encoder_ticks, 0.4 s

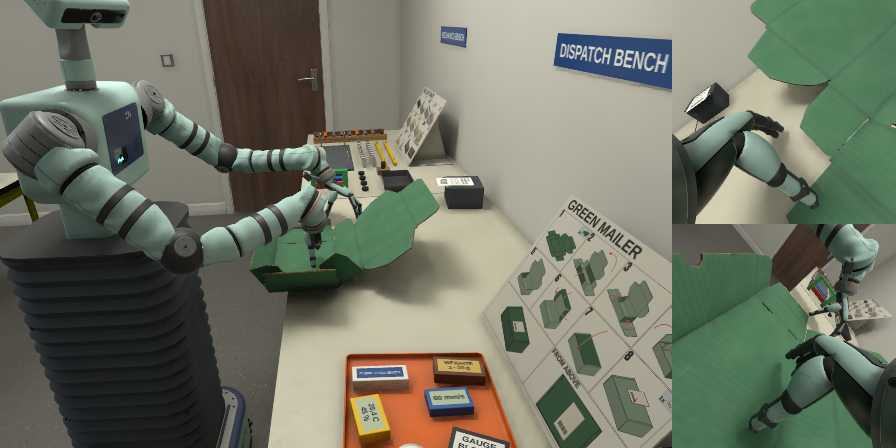R joints 46 16 -32 72 86 -87 -26, 508 -17 36, 4 -1 -100, 8 100 -1, 60, tips 13 -11 103, 13 87 104, 5 37 62. L joints 35 33 -19 74 68 -68 29, 585 241 29, -6 -25 -97, -99 16 2, 81, tips 13 10 103, 18 -89 104, 4 -90 105. Torso joints 299. Base. Camera 562 -1056 585, 0 91 -41, 100 -2 -5
2569,2226,1687,2868,3031,1062,1753,60,13,-11,103,13,87,104,5,37,62,2448,2428,1829,2892,2817,1278,2380,81,13,10,103,18,-89,104,4,-90,105,299,0,0,2048

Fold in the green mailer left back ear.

2570,2225,1687,2866,3031,1063,1752,60,13,-11,103,13,89,104,6,37,63,2448,2427,1829,2892,2815,1279,2379,72,13,10,103,15,-89,104,4,-50,91,299,0,0,2048
